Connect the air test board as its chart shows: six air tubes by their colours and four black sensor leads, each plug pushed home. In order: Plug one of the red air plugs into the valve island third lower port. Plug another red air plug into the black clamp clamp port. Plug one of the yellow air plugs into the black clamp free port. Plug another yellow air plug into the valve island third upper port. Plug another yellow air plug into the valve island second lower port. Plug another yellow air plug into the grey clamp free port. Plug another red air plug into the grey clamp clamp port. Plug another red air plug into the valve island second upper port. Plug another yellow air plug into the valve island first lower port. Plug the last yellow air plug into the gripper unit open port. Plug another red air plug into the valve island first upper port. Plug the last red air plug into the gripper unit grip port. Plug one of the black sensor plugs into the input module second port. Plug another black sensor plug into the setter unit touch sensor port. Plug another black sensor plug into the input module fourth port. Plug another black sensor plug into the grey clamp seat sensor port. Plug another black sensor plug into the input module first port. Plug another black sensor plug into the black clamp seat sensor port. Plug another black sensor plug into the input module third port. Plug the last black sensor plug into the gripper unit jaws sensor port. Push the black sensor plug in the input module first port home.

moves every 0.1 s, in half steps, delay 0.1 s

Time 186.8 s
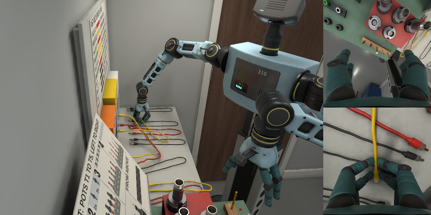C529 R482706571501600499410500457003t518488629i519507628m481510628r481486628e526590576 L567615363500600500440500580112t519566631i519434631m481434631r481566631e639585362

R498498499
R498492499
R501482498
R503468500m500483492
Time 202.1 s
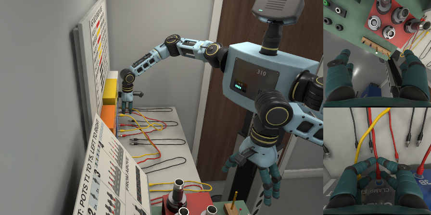C529 R462679551498600500504500400000t519491630i519508630m481514630r481491630e525586576 L567615364500600500440500580112t519566631i519434631m481434631r481566631e639585362

R499500502t500517491i500474484m500473485r500525485
R497500500t500516492i500475486m500474487r500524486
R494500500i500476486m500475487r500523487
R490500499t500515492
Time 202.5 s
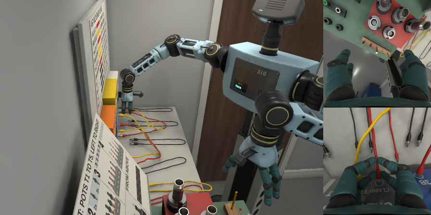C529 R461679551498600500504500400000t519491630i519508630m481515630r481491630e525586575 L567615364500600500440500580112t519566631i519434631m481434631r481566631e639585362

R486500498i500477486
R483500498i500477487m500476488r500522488
R480500498
R477500499t500515493
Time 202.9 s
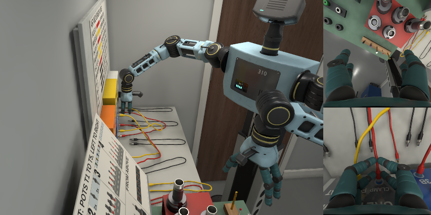C529 R461679551498600500504500400000t519491630i519508630m481515630r481491630e524587574 L567615364500600500440500580112t519566631i519434631m481434631r481566631e639585362

R477500499i500478487
R480500498
R479500497
hold
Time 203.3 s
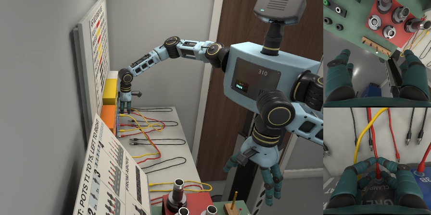C529 R460678551499600500504500400000t519491630i519508630m481515630r481491630e523588574 L568615364500600500440500580112t519566631i519434631m481434631r481566631e639585362

R480502498
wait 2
R492500501t500514493i500479488m500477489r500521489
R502500501500500500500t500506497i500488494m500485494r500512494
R503500500t500495500i500504499m500498499r500497499
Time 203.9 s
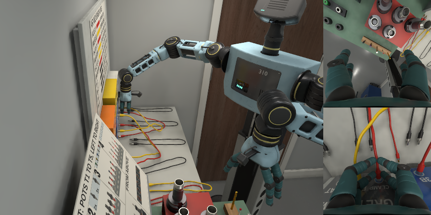C529 R460678551498600500504500400000t519491630i519508630m481515630r481491630e523588574 L568615364500600500440500580112t519566631i519434631m481434631r481566631e639585362

R503496500t500489501i500512501m500505501r500489501
R510484501t500488501i500514501m500507501r500488501
R523472501m500507501r500489502
R536460492500498500500i500505501m500504501r500495501
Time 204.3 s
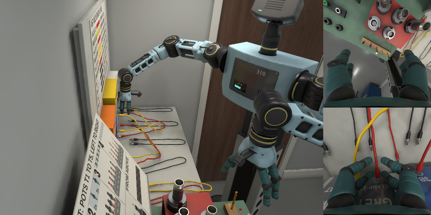C529 R460677551499600501504501400021t519481631i519518630m481519631r481482631e524587575 L566616364500600500440500580112t519566631i519434631m481434631r481566631e639585362

R544460474500492500500t500499500m500501500r500499500
R548474451498474499500t500501500r500501500
R548494436500456497500t499500500m500499500
R541526441500454497500t500504499i500493498m500492498r500508498
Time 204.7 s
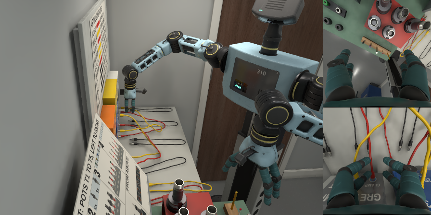C529 R467672546498600500513501401025t519479631i519521631m481521631r481479631e527581578 L567615364500600500440500580112t519566631i519434631m481434631r481566631e639585362

R531554455500462497500t500503500i500497500m500497500r500504500
R521574476t500505499i500492498m500493498r500507498
R515584489t500503501i500499501m500499501r500501501
R508586497t500503499i500494498m500494498r500506498
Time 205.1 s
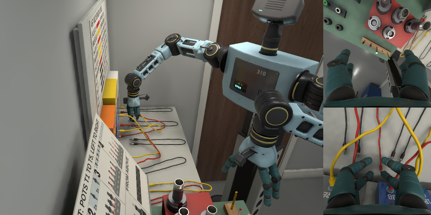C529 R472681538500600500533500405016t518483630i519515630m481516630r481484630e526584576 L567615364500600500440500580112t519566631i519434631m481434631r481566631e639585362

R508582499t500500501i500501501m500501501r500499501
R506558500
Rt500499501
hold
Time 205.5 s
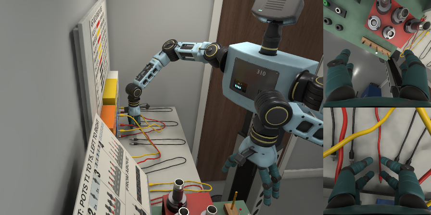C529 R473694538500600500533500406015t518484631i519515631m481515631r481485631e523592572 L567615364500600500440500580112t519566631i519434631m481434631r481566631e639585362

hold
Ri500501500
hold
R501510496500496500500i500501500m500501500r500499500
R498530487500490500500i500501500
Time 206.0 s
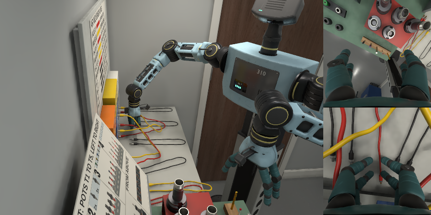C529 R473695538500600500533500406016t518484631i519516631m481516631r481484631e523592572 L567615364500600500440500580112t519566631i519434631m481434631r481566631e639585362

R498544485500486500500
R498548487
R499544492499492502500
R501538496
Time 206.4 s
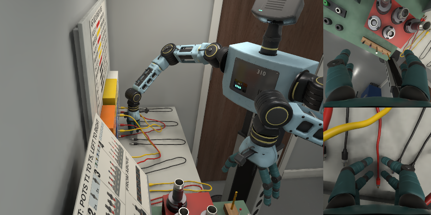C529 R472701536501600500539500408017t518484631i519517631m481517631r481483631e521597569 L567615364500600500440500580112t519566631i519434631m481434631r481566631e639585362

R503528500
R504516501502500501500
Rt500505500i500495500m500495500r500504500
hold
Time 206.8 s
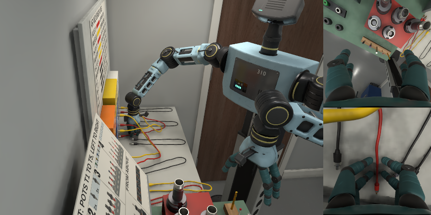C529 R472705536500600500540500408017t518484631i519517631m481517631r481484631e521600567 L567615364500600500440500580112t519566631i519434631m481434631r481566631e639585362

Rr500504500
Rt500505500i500495500m500495500r500504500
Rt500505500i500495500m500495500r500504500
Rt500505500r500504500
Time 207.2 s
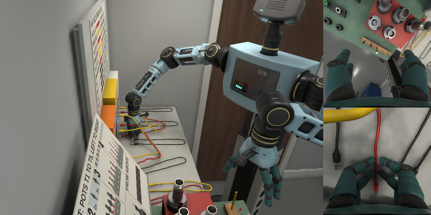C529 R472705535500600500540500408008t518489631i519513631m481512631r481488631e520600567 L567615363500600500440500580112t519566631i519434631m481434631r481566631e639585362

R500506503t500505500i500495500m500495500r500505500
R502502501t500505500i500495500m500495500
R502496501t500505500i500495500r500505500
R502492501t500506500i500494500m500494500r500506500
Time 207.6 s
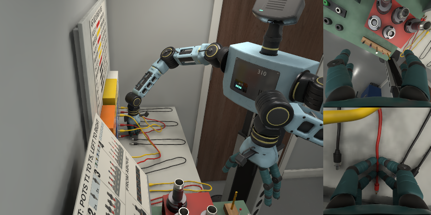C529 R472705535500600500540500408001t518492632i519510631m481509631r481491631e520600567 L567615364500600500440500580112t519566631i519434631m481434631r481566631e639585362

R502490501t500507499i500493499m500493499r500507499
R502490501t500503499i500494499m500492499r500508499
Rt500506497i500492497m500492497r500507497
Rt500512495i500484493m500485493r500515493
